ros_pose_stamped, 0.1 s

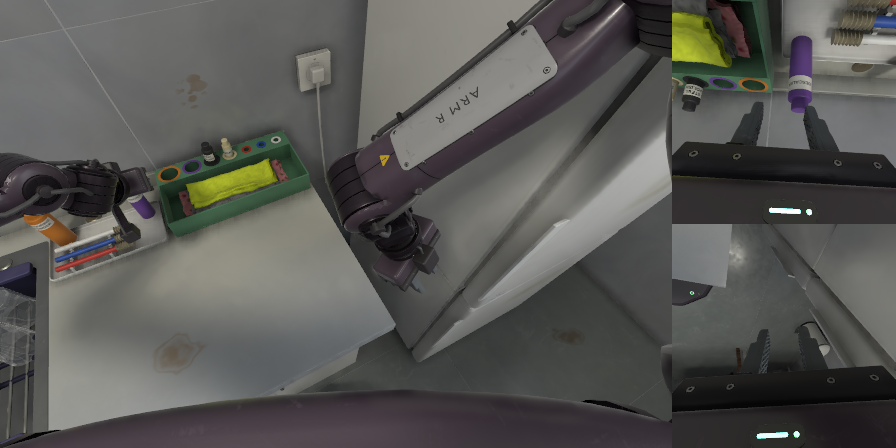R 362 -171 128, -8 -47 -88, 75 -61 26, 32. L 597 411 135, 66 25 -71, -35 94 0, 47. Base. Camera 127 -1 657, 56 -3 -83, -5 -100 0
right_pose: {position: {x: 0.3624, y: -0.1713, z: 0.1283}, orientation: {x: 0.887, y: 0.393, z: -0.134, w: 0.204}}
right_gripper: {position: 0.0324}
left_pose: {position: {x: 0.5972, y: 0.4109, z: 0.1350}, orientation: {x: -0.165, y: 0.908, z: 0.069, w: 0.378}}
left_gripper: {position: 0.0466}
base: {forward: 0.0000, left: 0.0000, turn_left: 0.000}

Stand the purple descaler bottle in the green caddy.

right_pose: {position: {x: 0.3623, y: -0.1713, z: 0.1282}, orientation: {x: 0.887, y: 0.393, z: -0.134, w: 0.204}}
left_pose: {position: {x: 0.5840, y: 0.4274, z: 0.1287}, orientation: {x: -0.177, y: 0.906, z: 0.073, w: 0.376}}
